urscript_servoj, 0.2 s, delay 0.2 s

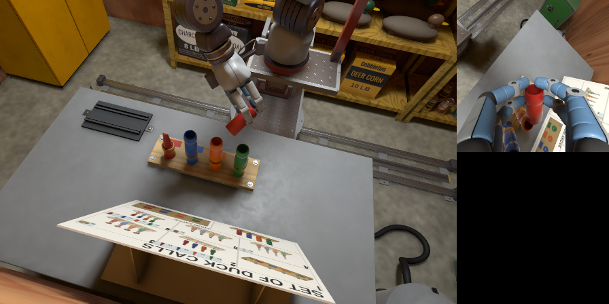R joints 24 15 112 35 67 -81, 744 -56 1074, 9 54 -84, 76 51 41, 7, tips 18 -12 143, 18 11 143, -18 24 147, -18 -21 146. Torso joints 399. Camera 1188 -26 1583, -52 -8 -85, -26 96 6
servoj([0.4130, 0.2633, 1.9474, 0.6127, 1.1618, -1.4090])
rq_move(241)
set_thumb([0.018, -0.012, 0.143])
set_index([0.018, 0.011, 0.143])
set_middle([-0.018, 0.024, 0.147])
set_ring([-0.018, -0.021, 0.146])
set_torso([0.399])

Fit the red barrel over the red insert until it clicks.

servoj([0.7003, 0.4985, 1.7252, 0.8765, 1.4819, -1.1750])
rq_move(242)
set_index([0.018, 0.010, 0.142])
set_middle([-0.018, 0.011, 0.143])
set_ring([-0.018, -0.008, 0.142])
